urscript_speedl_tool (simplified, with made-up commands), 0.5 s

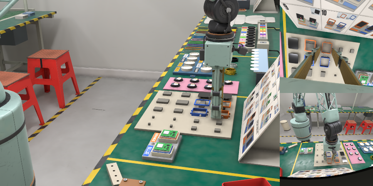R 243 534 1180, 0 100 0, -28 0 -96, 56. Camera 1371, -1 37 93, 100 4 0

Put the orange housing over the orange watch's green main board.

speedl(in_tool([0.000, 0.000, -0.010, 0.00, 0.00, 0.00]), a=5)
rq_move(196)
